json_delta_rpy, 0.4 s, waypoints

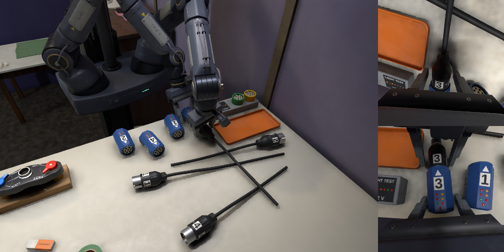R 443 101 19, 46 -1 -89, -3 -100 0, 63. L 537 99 25, -20 18 -96, -3 -98 -17, 57. Camera 1047 -342 646, -60 44 -67, 59 81 1

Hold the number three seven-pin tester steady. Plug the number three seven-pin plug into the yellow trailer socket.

{"right": {"position": {"x": -0.6, "y": 0.3, "z": 0.3}, "grip": 0.23}, "left": {"position": {"x": 0.4, "y": -0.5, "z": 0.4}, "grip": 0.18}}
